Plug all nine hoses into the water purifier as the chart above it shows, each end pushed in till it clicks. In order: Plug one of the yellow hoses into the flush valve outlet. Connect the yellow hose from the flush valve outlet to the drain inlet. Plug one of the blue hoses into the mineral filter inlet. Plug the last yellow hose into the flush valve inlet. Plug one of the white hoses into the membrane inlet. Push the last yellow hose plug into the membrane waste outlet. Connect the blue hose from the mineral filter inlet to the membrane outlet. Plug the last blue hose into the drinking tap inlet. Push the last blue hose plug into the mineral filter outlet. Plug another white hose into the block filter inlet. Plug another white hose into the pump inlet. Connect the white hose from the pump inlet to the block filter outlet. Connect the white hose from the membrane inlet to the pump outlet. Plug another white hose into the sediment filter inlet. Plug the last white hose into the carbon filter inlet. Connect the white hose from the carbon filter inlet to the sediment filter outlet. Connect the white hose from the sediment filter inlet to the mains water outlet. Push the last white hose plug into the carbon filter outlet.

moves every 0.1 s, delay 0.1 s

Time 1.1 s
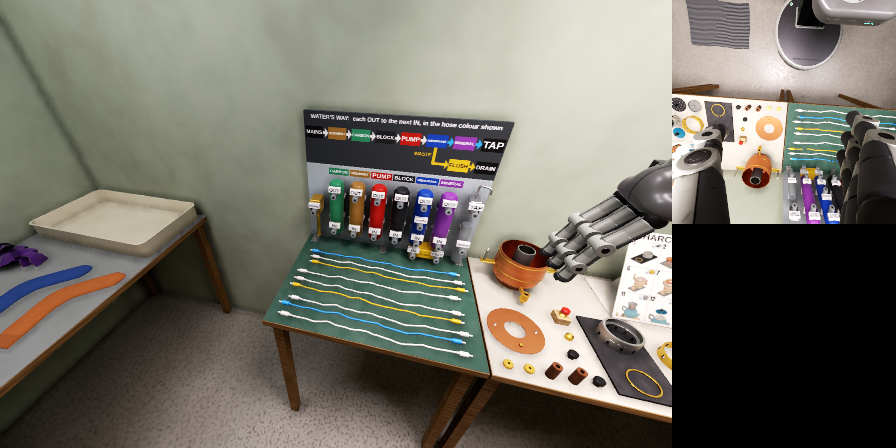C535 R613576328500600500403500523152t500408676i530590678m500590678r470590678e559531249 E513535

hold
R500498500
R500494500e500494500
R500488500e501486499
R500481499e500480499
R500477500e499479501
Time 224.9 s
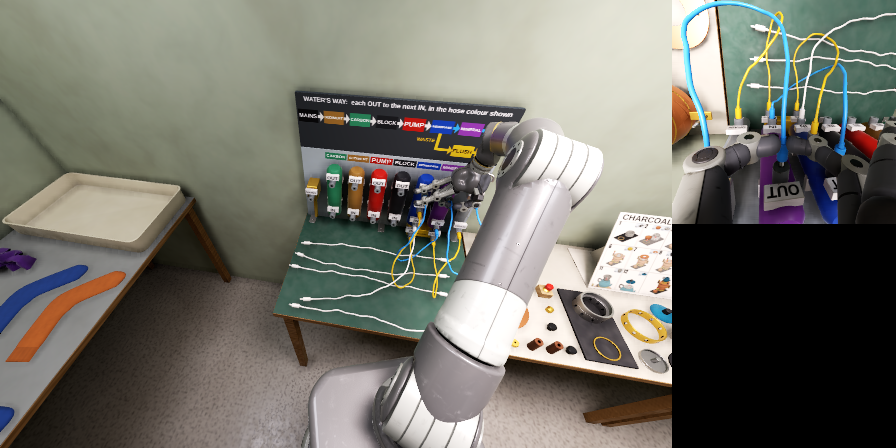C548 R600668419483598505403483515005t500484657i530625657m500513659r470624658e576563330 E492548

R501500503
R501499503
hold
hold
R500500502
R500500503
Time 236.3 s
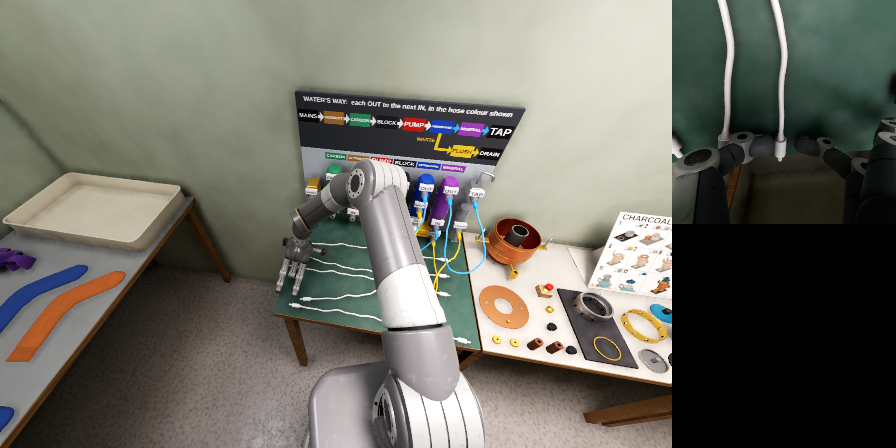C548 R460734399481598494480490403022t500477656i530622659m500523660r470625657e521592357 E492548

hold
Rt500497504
Rt500496504
Rt500495505
hold
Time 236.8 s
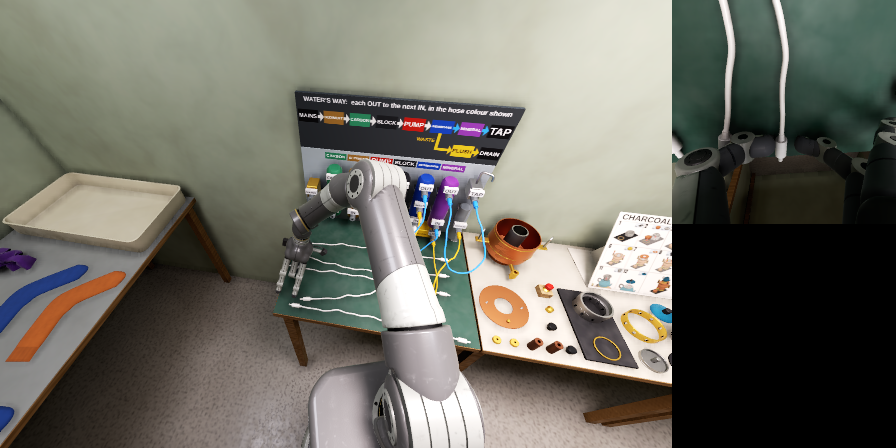C548 R460734399481598494480490403022t500478655i530622659m500523660r470625657e520593357 E492548

Rt500494506
hold
Rt500494506
Rt500493506
Rt500493506
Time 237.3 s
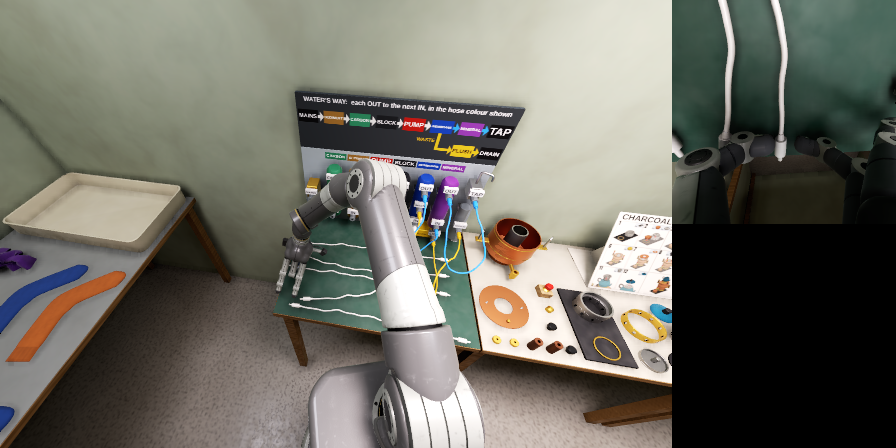C548 R460734399481598494480490403022t500477656i530622659m500523660r470625657e520592357 E492548

Rt500493506
Rt500492506
hold
Rt500501503i500503498m500495500
Rt500502501
Rt500503501m500495500
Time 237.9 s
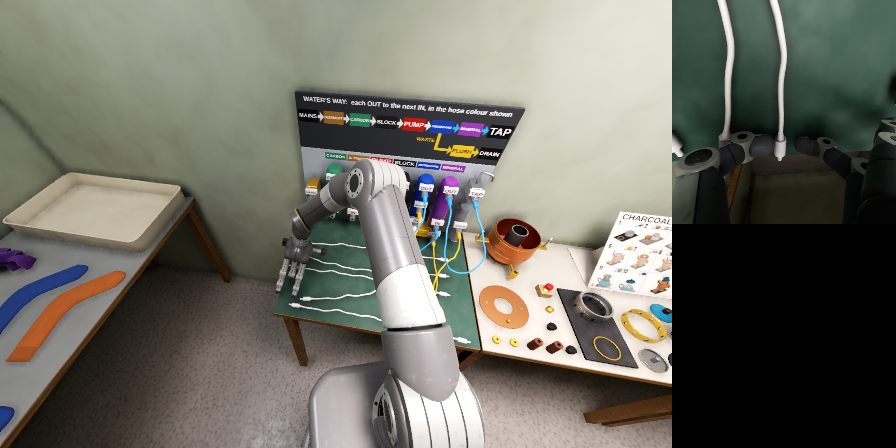C548 R460733399481598495480491403022t500477657i530623659m500522660r470625657e520592357 E492548

R500506497m500495500
Rt500501502m500495500
Rt500502502m500495500
Rm500495500
Rt500503499i500498502m500491495r500497502
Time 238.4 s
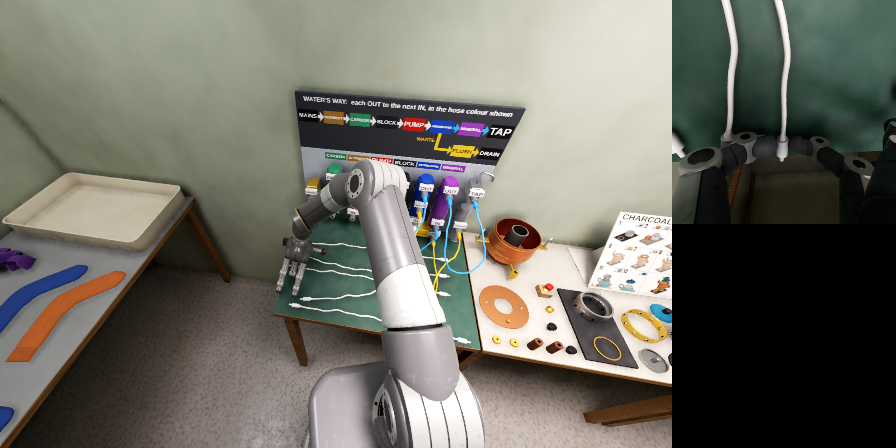C548 R460734400481598494480491402011t500480656i530625657m500515660r470625657e520592357 E492548

Rt500510495i500494505m500480487r500493506
Rt500516490i500493506m500471478r500493506
R500503497t500516491i500492506r500492506
R500499497t500518491i500492506m500471480r500492506
R500494497i500492506r500492506
